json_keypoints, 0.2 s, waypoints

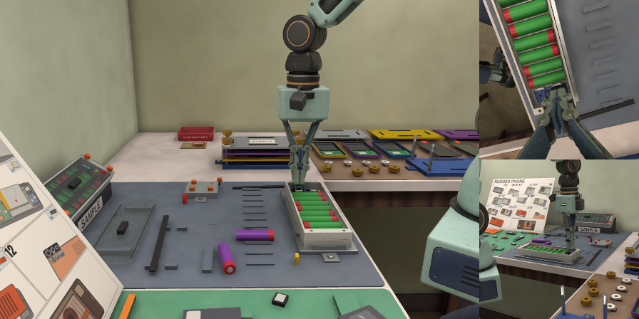R 379 63 881, 0 0 -100, 75 66 0, 0. Base. Camera -9 705 1146, 62 -72 -30, -76 -65 0
{"arm": {"points": [379.1, 63.5, 1000.7, 371.4, 56.4, 880.7, 386.4, 69.6, 880.6]}, "base": [0.0, 0.0, 0.000]}

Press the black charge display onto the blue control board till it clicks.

{"arm": {"points": [379.0, 63.3, 996.7, 371.4, 56.4, 876.7, 386.4, 69.6, 876.7]}, "base": [-0.1, 0.1, 0.000]}
